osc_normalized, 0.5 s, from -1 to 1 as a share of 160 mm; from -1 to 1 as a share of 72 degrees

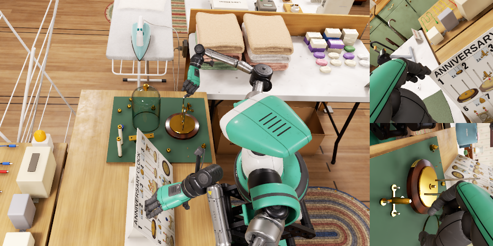R 330 -541 104, 56 16 -81, -27 96 0, 17, tips 15 24 124, 15 69 125, 6 44 75, -10 40 66, -21 39 60. L 436 240 339, 0 0 -100, -100 0 0, 96, tips 15 12 123, 21 -106 124, 4 -106 125, -13 -107 122, -28 -104 102. Base. Camera 482 803 1336, -8 -67 -73, -100 4 7

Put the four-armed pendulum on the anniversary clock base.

[-0.168, 0.070, -0.095, -0.002, -0.001, 0.011, 0.65, 0.000, 0.000, 0.000, 0.000, 0.000, 0.000, 0.000, 0.000, 0.000, 0.000, 0.000, 0.000, 0.000, 0.000, 0.000, 0.000, 0.000, 0.000, 0.000, 0.000, 0.000, -1.00, 0.000, 0.000, 0.000, 0.000, 0.000, 0.000, 0.000, 0.000, 0.000, 0.000, 0.000, 0.000, 0.000, 0.000, 0.000, 0.000, 0.000, 0.000]
